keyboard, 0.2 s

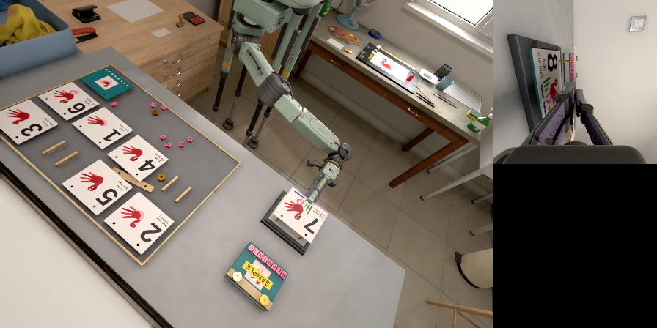R 416 688 366, -58 14 -80, -9 -99 -11, 1. Base. Camera 1554, 21 80 55, 97 -26 0

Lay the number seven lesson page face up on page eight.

> f2 x1
